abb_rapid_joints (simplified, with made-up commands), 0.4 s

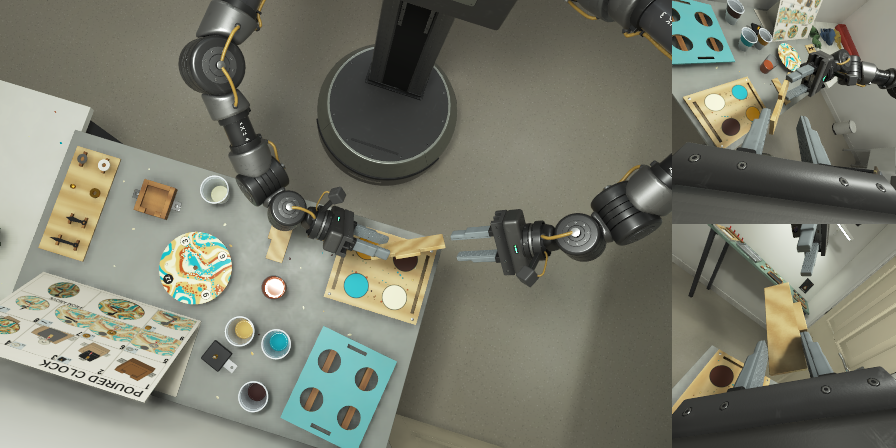R joints 86 12 -125 65 29 33 -138, 636 87 275, 1 98 -19, 59 15 80, 43. L joints -51 139 21 101 16 28 -47, 596 223 355, 27 -78 -57, -65 -58 48, 36. Torso joints 854. Base. Camera 761 16 1344, -13 -3 -99, -32 95 1
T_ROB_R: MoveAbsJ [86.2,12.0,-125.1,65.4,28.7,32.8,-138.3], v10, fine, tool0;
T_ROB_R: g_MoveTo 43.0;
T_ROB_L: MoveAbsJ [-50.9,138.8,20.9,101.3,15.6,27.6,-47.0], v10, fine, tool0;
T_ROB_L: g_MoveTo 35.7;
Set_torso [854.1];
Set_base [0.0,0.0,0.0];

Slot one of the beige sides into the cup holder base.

T_ROB_R: MoveAbsJ [86.8,5.1,-123.3,53.0,30.1,45.8,-140.8], v150, fine, tool0;
T_ROB_R: g_MoveTo 33.1;
T_ROB_L: MoveAbsJ [-50.9,138.8,20.9,101.4,15.6,27.5,-47.0], v10, fine, tool0;
